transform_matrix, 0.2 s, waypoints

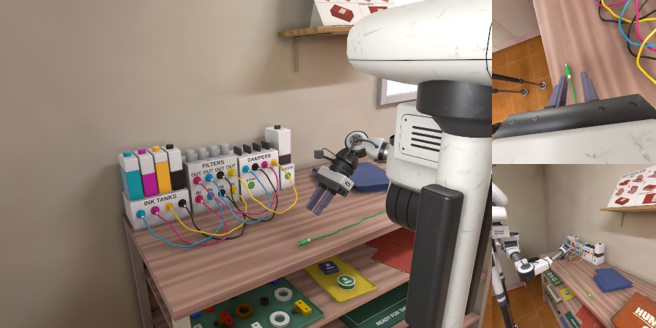R 635 -89 93, 7 66 -75, 99 -11 0, 27. Base. Camera -79 507 532, 84 -45 -31, -49 -87 -6
matrix: 0.079 0.994 0.074 0.635 0.742 -0.108 0.662 -0.089 0.666 0.002 -0.746 0.093; gripper: 0.027
base: 0.000 0.000 0.000

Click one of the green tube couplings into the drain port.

matrix: 0.033 0.999 0.028 0.620 0.743 -0.044 0.668 -0.085 0.669 -0.001 -0.744 0.072
